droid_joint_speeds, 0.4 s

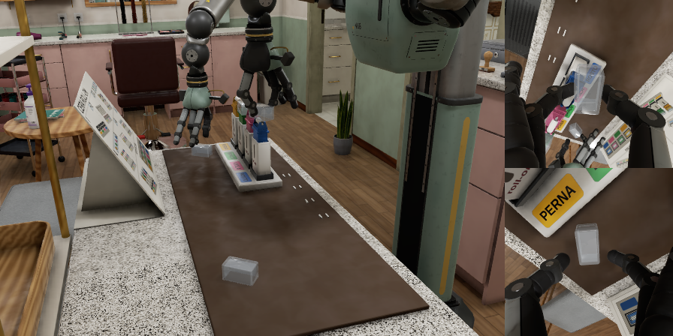R joints 103 23 -123 89 -62 12 101, 573 -151 828, 1 0 -100, 59 81 1, 45, tips 0 -32 145, 23 99 132, 0 30 147, -23 103 129. L joints 124 31 -118 115 -70 22 14, 475 152 974, -1 1 -100, 92 39 0, 24, tips 0 21 144, 23 -82 144, 0 -21 147, -23 -87 141. Torso joints 686. Base. Camera 757 1137 1231, -24 -90 -37, -96 26 -3

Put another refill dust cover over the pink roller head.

[0.01, 0.00, 0.00, 0.01, 0.00, 0.00, 0.00, 0.64, 0.000, 0.000, 0.000, 0.000, 0.000, 0.000, 0.000, 0.000, 0.000, 0.000, 0.000, 0.000, -0.09, -0.54, 0.18, -0.19, 0.09, 0.07, -0.28, 0.93, 0.000, 0.000, 0.000, 0.000, 0.000, 0.000, 0.000, 0.000, 0.000, 0.000, 0.000, 0.000, -0.002, 0.000, 0.000, 0.000]
